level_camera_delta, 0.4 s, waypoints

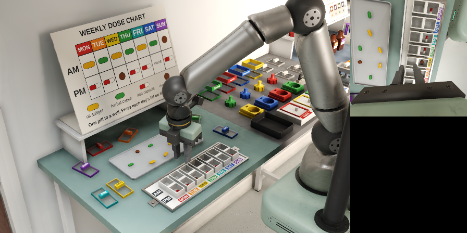R 15 693 950, 6 99 10, 83 0 -55, 24. Base. Camera 1616, 0 51 86, 100 1 0

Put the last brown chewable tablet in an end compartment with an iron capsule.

R407496571500434500500
